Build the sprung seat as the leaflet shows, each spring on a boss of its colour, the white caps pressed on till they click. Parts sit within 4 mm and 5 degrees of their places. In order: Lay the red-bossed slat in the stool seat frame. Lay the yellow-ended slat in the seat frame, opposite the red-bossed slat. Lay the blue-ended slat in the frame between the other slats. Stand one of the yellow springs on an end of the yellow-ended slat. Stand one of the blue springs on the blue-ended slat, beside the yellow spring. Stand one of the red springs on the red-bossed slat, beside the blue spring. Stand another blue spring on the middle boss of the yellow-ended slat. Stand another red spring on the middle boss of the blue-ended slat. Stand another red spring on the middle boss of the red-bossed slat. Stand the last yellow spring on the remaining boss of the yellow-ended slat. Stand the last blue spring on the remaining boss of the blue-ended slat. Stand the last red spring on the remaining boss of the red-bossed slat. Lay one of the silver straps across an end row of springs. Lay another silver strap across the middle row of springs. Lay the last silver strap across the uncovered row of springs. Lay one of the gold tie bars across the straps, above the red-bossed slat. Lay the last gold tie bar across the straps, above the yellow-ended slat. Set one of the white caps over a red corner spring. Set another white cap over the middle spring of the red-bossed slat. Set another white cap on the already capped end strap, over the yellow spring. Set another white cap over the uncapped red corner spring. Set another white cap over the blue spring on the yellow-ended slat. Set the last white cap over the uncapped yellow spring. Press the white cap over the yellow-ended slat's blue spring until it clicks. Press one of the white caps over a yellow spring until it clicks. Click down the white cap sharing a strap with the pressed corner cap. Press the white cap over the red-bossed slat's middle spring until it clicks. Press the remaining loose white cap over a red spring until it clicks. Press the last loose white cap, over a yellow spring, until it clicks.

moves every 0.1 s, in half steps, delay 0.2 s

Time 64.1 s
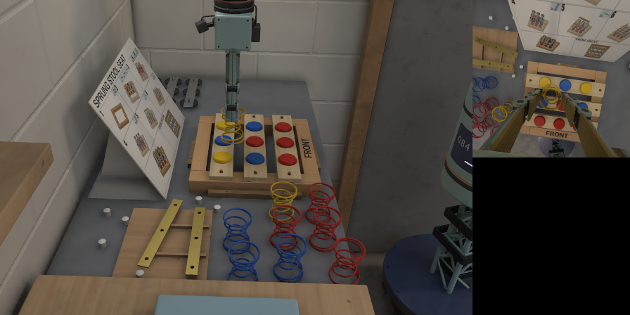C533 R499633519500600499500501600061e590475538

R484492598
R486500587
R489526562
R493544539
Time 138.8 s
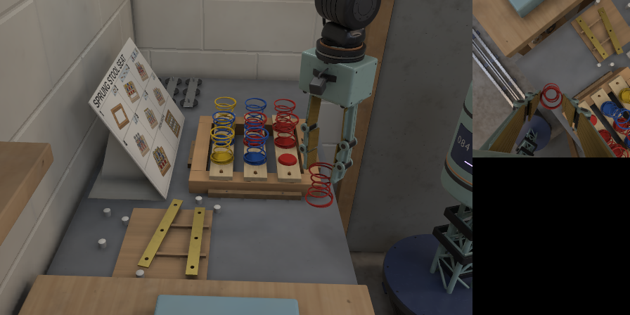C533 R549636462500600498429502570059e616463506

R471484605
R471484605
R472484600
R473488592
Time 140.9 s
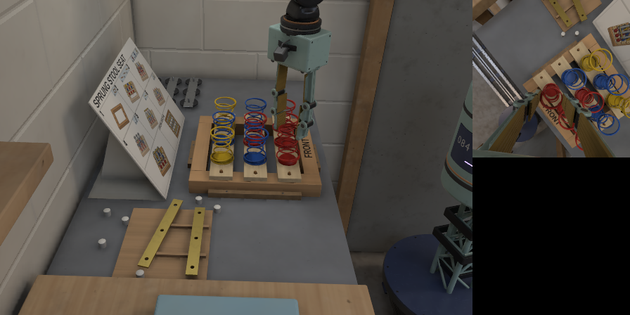C533 R537641505500600500429500571059e606463527

R500510500
R500510500
R500506500
hold
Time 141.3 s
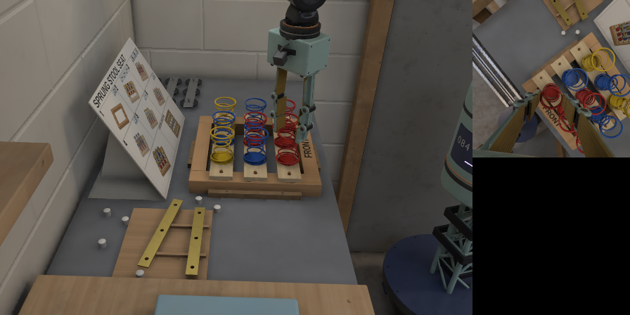C533 R537643505500600500429500571059e605465526

R500500500
hold
hold
R500500500500500500516
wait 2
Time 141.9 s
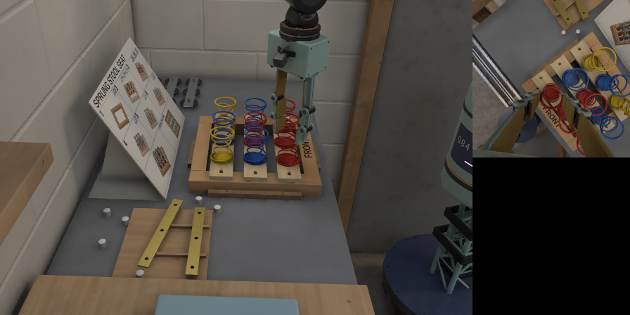C533 R537644505500600500429500571059e604465526

hold
hold
hold
R500484500
R499468503
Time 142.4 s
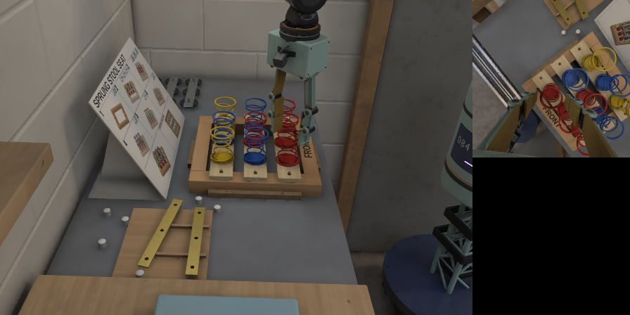C533 R537644505500600500429500571076e604465526

R492448514
R479442529500498500467
R464456552500492500500
R452480571500486500500
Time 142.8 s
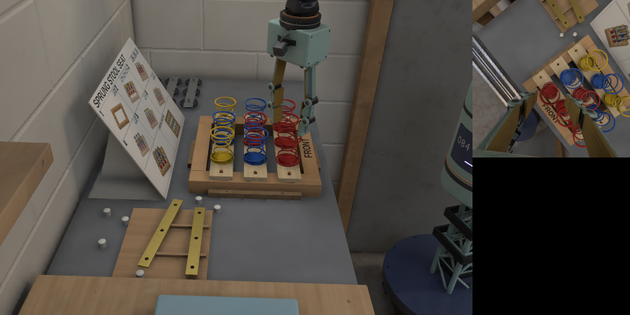C533 R535635508500600500429500570074e609461529

R441502586499482498500
R437508594500482500500
R436512597503480501500
R434512598503480501500
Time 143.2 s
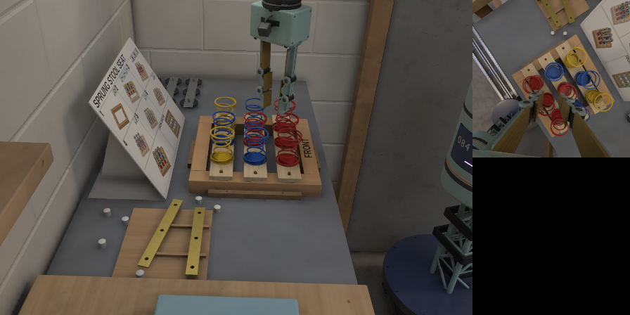C533 R524632525501600498421502561043e604463539

R434512598503480501500
R434512597503482503500
R438512596503482503500
R435512595503480503500
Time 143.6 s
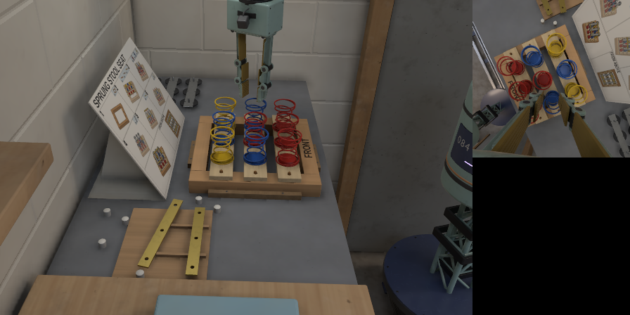C533 R510635545502600498413502549043e595469550

R434512597503480503500
R433514596501480504500
R436518597501480504500
R436520597503480503500
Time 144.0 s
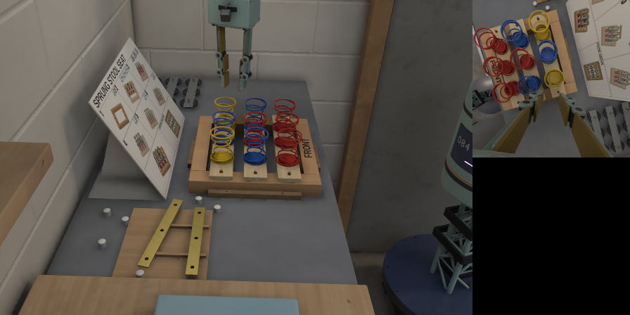C533 R497637565502600498407502536043e586477561

R435522595504482505500
R433526596504482505500
R435528595503480503500
R435530593503480503500
